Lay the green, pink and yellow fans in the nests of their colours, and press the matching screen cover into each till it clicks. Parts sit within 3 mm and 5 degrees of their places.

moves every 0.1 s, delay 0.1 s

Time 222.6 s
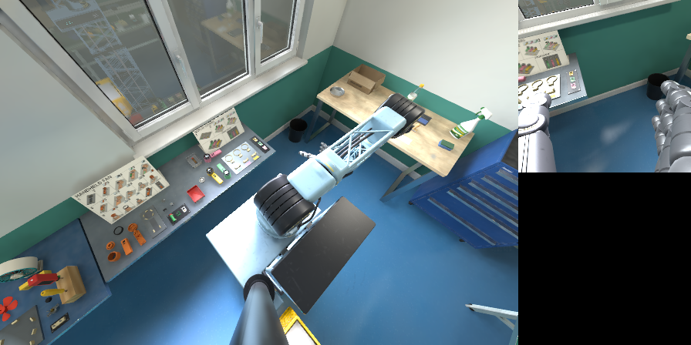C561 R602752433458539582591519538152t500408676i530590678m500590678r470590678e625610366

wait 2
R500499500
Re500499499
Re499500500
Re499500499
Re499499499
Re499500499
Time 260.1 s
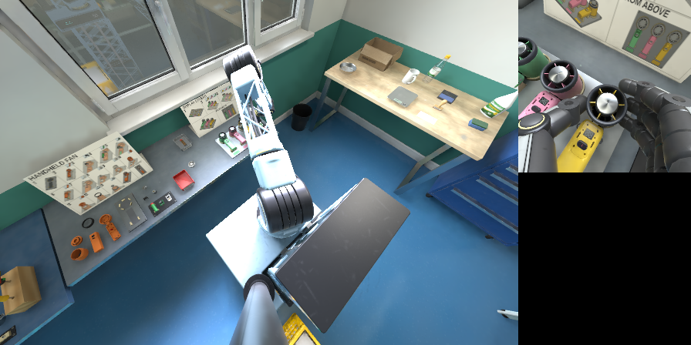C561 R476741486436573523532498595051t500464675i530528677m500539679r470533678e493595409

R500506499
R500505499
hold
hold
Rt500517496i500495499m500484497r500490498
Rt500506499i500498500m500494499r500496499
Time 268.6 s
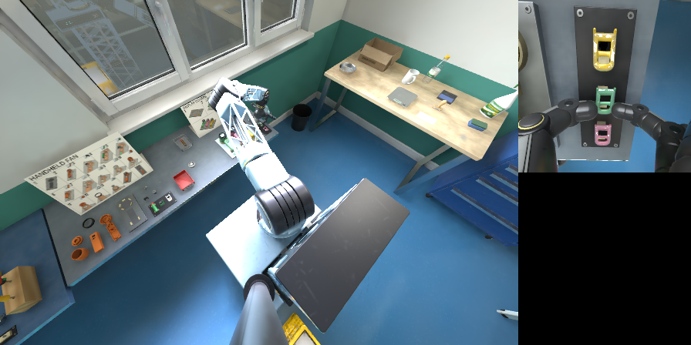C561 R511755495500600501575499566017t500479659i530625657m500519661r470621660e473623405

Ri500494505r500501499
Rt500500499i500494505m500497499r500500499
Ri500495504r500500499
Ri500496503m500498500
Rr500503497
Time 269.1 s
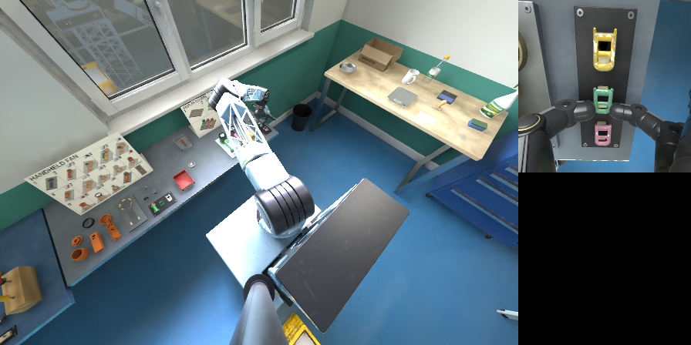C561 R511755495500600501575499566018t500476658i530619662m500517659r470616664e473623405

R500496500
R500491500t500502500r500505496
R498483499m500498499
R496476496
R489469490e482475489
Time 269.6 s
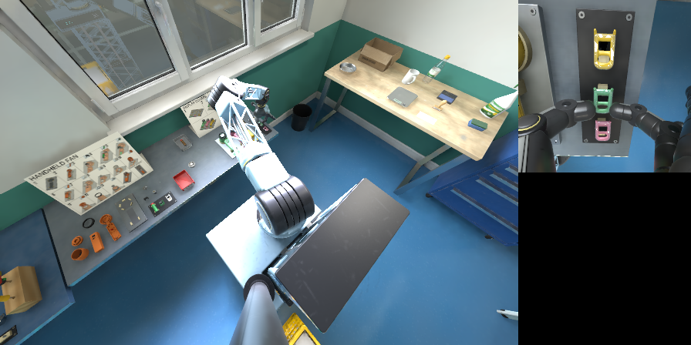C561 R511752495500600501575499566017t500476658i530616664m500517660r470616665e473620405

R482466482
R474465475500500499500
R468467469500500499500
R463473464e463467469
R460478461e463470466
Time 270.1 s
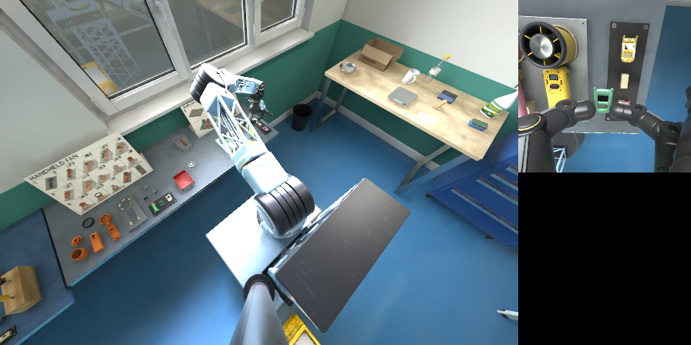C561 R501736485501600502575498566017t500476658i530616664m500517660r470617664e460603396

R459483460500500499500e464474465
R458486460e467476465
R457491460e468481464
R456495460e470484464
R455501460e471490465
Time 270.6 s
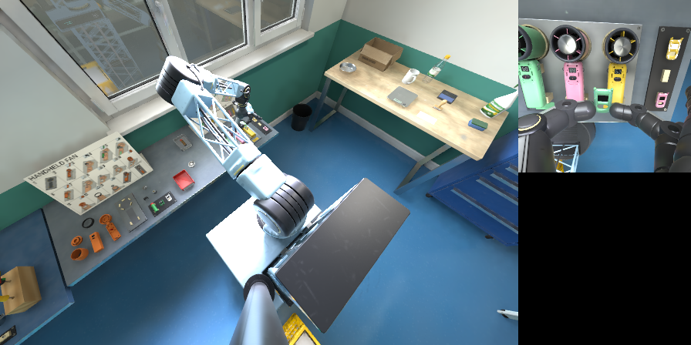C561 R481727466501600503575497566017t500476658i530616664m500517660r470617664e443589378

R455507461e473494466
R458513466e476500471
R463519472500501499500e479507477
R471523481e484513486
R479526490e489517494
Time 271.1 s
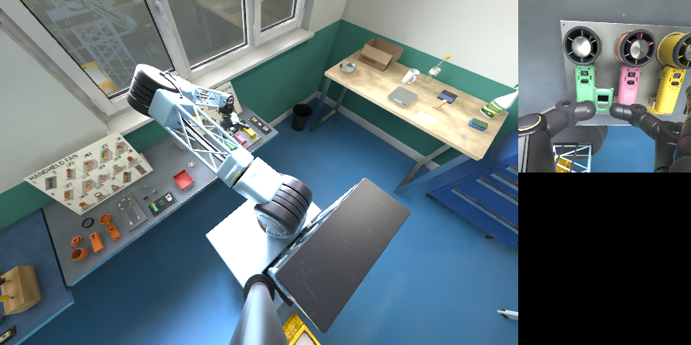C561 R459731448502600503575497566017t500476658i530616664m500517660r470617664e430587362

R488522498e494517500
R494516502
R497509502
hold
hold
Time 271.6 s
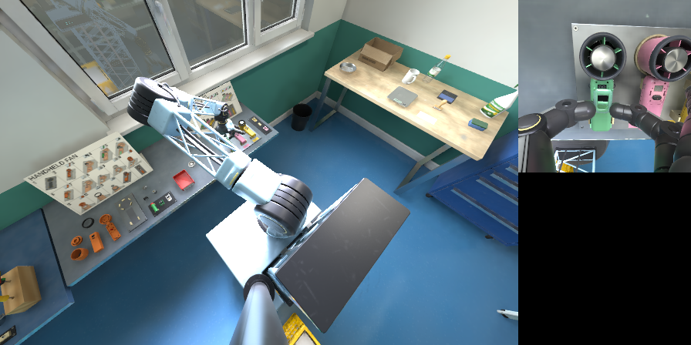C561 R453741445503600502576496565017t500476658i530616664m500517660r470617664e427594361

hold
R499501501
R498502501
R497503502
R497503501501500500500
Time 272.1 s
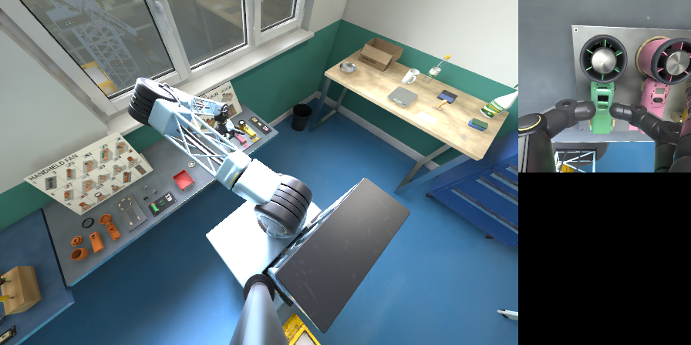C561 R452741446502600502576497565017t500476658i530616664m500517660r470617664e427595362

R498505501
R500505500
R501505500
R501504500
R500503500
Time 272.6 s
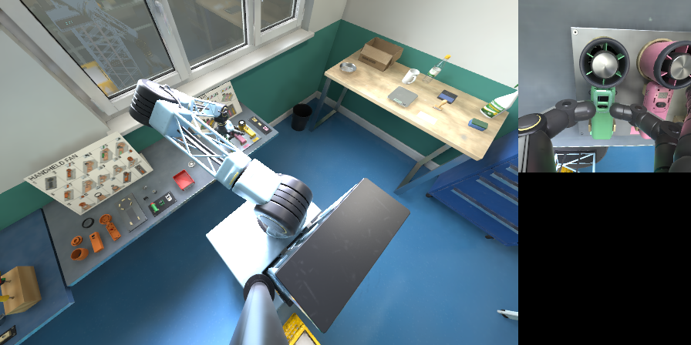C561 R452744446502600503576496565017t500476658i530616664m500517660r470617664e426596362

R500502500
hold
R500501500
hold
hold
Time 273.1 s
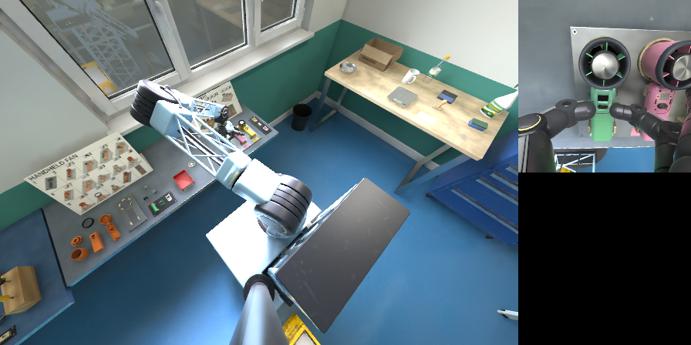C561 R452745446502600503576496565017t500476658i530616664m500517660r470617664e427597363

hold
Rt500501500m500499500r500501499
R500501500t500499500m500499500r500501500
Rm500501500
Rr500501499
Rt500498500m500502500
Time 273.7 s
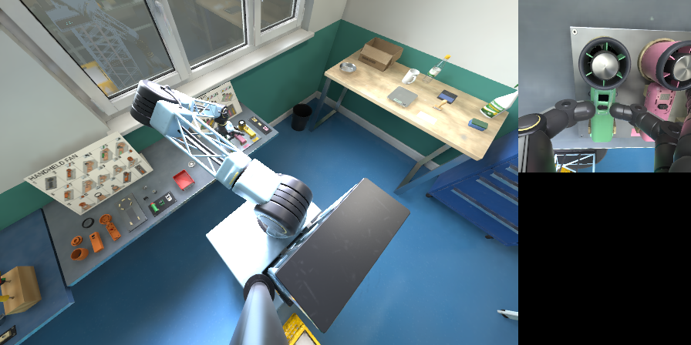C561 R452745446502600503576496565018t500476658i530616664m500517660r470616664e427597363

Rt500496500i500503497m500506500r500503497
Ri500506495m500507500r500505496
Rt500499500i500507495r500506495
Ri500505496r500505496
Ri500502498
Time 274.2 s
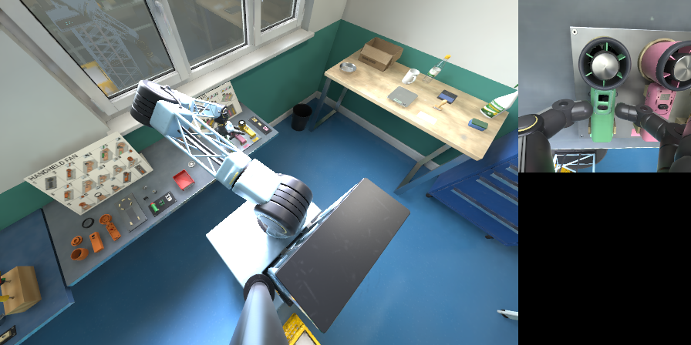C561 R452745446502600503576496565028t500472658i530623658m500524660r470622659e427597363

Ri500500499
R500498500i500503497
R500495500501500499500i500503497r500500499
R501492501502500498500i500503497
R502492504502500497500r500502498
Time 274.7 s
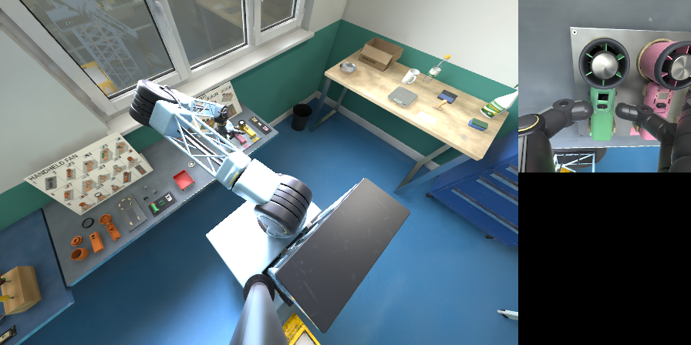C561 R452744446503600504576495565028t500473658i530619662m500525660r470623659e426596362

R504494508502500497500i500503497
R505497511i500503497
R505500511502500498500
R505503510502500497500i500505496
R503506507
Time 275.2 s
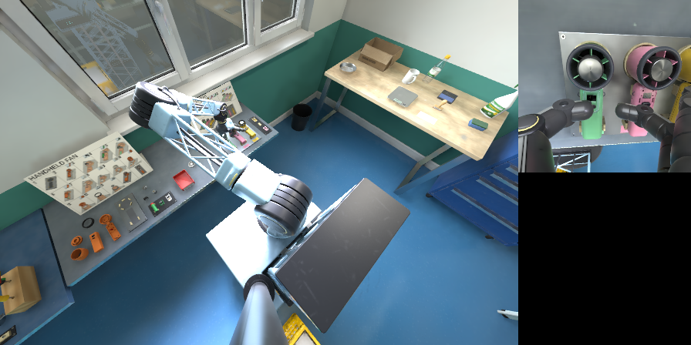C561 R454742450507599507575490565028t500473658i530616665m500525660r470623659e425597361

R501507503501500499500i500506495e497511500
R501507501i500505496
R500506499i500505496
R500505500
hold
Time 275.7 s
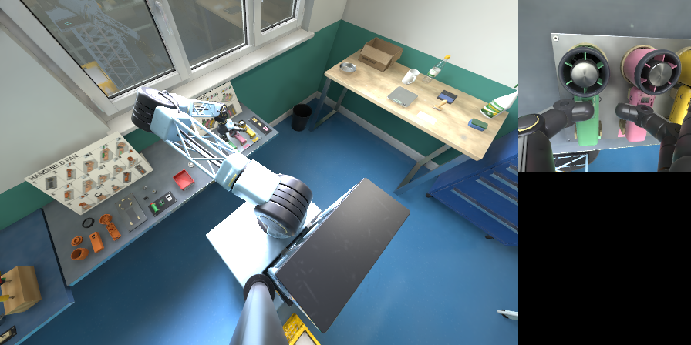C561 R454744452509599508575488565027t500474657i530623658m500525660r470623658e424601361

Ri500502498
Rt500499502
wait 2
R500498500t500498503
R501491500t500496503m500502500
R502480500500500500500t500494502m500503500
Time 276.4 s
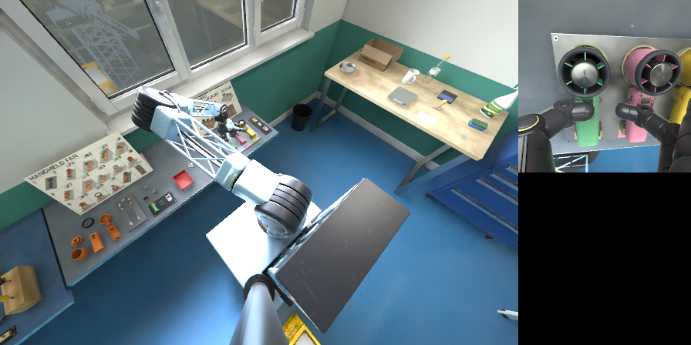C561 R454744452508599508575488565027t500474657i530623659m500525660r470623658e425601361

R504470501t500497500
R510461505499500501500t500499499e506474497
R518457509e511472502
R530459514498500501500e517475511
R540466518498500501500e522479519
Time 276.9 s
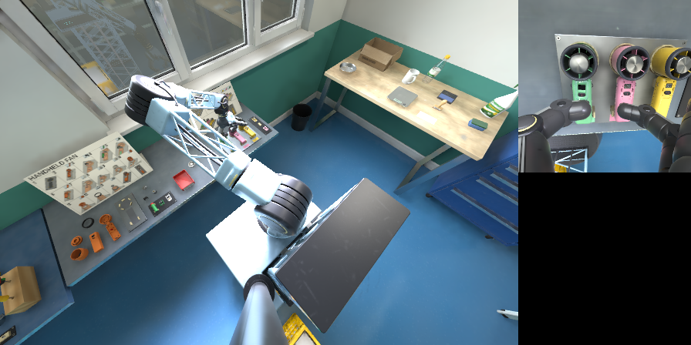C561 R459729454508599508575489565034t500470658i530623659m500527660r470623658e427590360

R549479522498499501500e527488528
R552491525e530496533
R554504525499500501500e531506537
R553513524499500502500e532513539
R551522523499500502500
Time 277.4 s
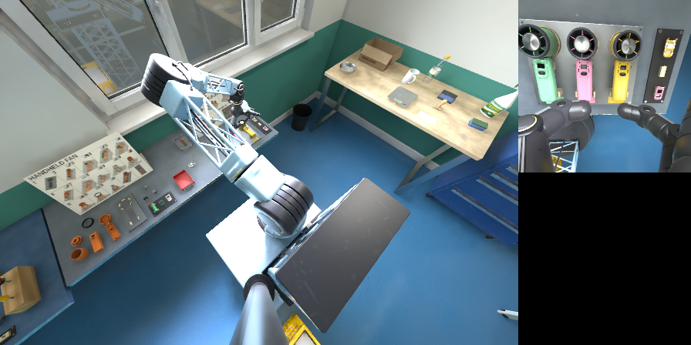C561 R481720465506600505575492566034t500470658i530623659m500527660r470623658e440585374

R548527523499500501500
R546532521499500501500
R544534520e533529533
R540534518500500501500e531530529
R535532515500500501500e528528524
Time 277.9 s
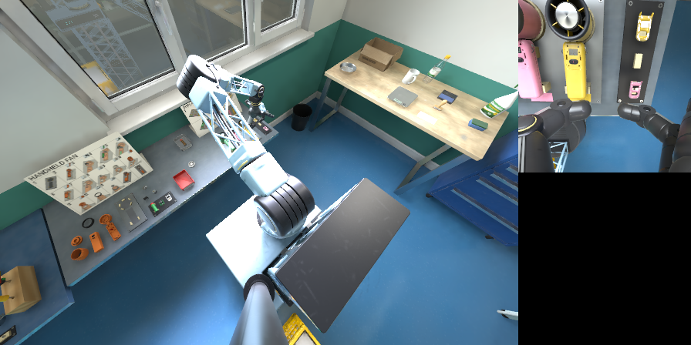C561 R506734476503600503575496566034t500470658i530623659m500527660r470623658e458597393

R528526512500499502500e525522519
R522521510
R515514507500500501500
R511508505500500501500
R506503502
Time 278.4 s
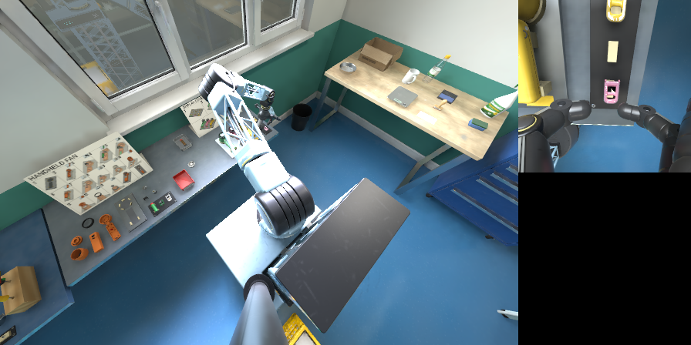C561 R519746482501600501574498567034t500470658i530623659m500527660r470623658e470608402

hold
R499499500500500500500
hold
hold
R501504501
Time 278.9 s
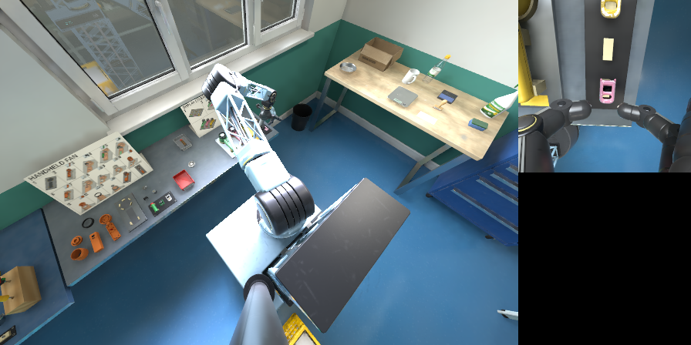C561 R521747483500600501574499567034t500470658i530623659m500527660r470623658e471609403

R501507502
R501509502
R501509502
R501509501
R500509500500499500500
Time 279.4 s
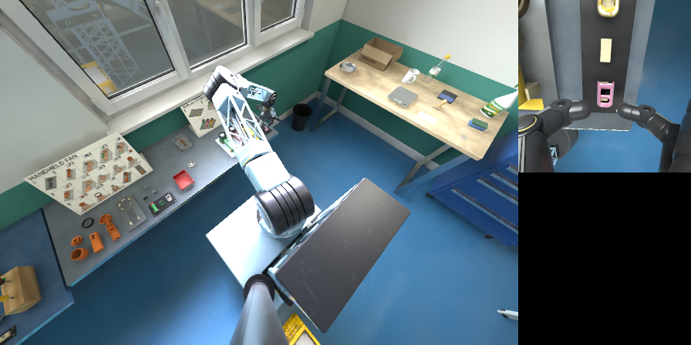C561 R521750484500600501574499567034t500470658i530623659m500527660r470623658e473611404

R500508500
R500507500
R500505500
R500504500
hold
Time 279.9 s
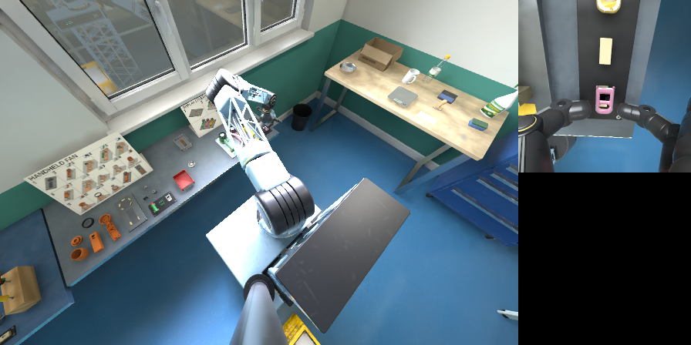C561 R521754484500600501574499568034t500470658i530623659m500527660r470623658e473614405

hold
Rt500503500i500502498m500498500r500502498
Rt500506500m500494500
Rt500509500m500491500
Rt500511500m500490500r500502498
